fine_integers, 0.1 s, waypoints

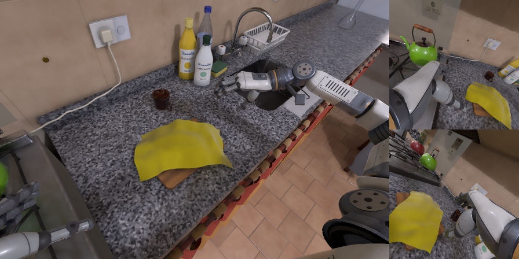R 461 -302 203, 35 34 -87, 60 63 49, 80, tips 15 -1 124, 21 94 125, 4 94 125, -13 95 122, -27 93 108. L 416 189 290, 28 -75 -60, -93 -36 1, 96, tips 15 12 123, 21 -106 124, 4 -106 125, -13 -107 122, -28 -104 102. Camera 214 109 612, 44 -47 -77, -67 -74 7
46146,-30240,20272,10699,26525,6856,8033,1490,-102,12408,2129,9428,12543,433,9434,12504,-1257,9453,12177,-2749,9329,10771,41607,18928,28957,20055,-13725,9925,9600,1502,1196,12309,2111,-10563,12425,397,-10617,12530,-1256,-10692,12153,-2814,-10437,10222

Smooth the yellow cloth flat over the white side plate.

46086,-30429,20474,10776,26478,6912,8015,1497,-95,12411,2125,9445,12541,438,9451,12505,-1253,9471,12176,-2829,9573,10655,41663,18917,28907,20067,-13726,9919,9600,1501,1196,12309,2112,-10563,12425,397,-10616,12531,-1257,-10692,12153,-2814,-10436,10223
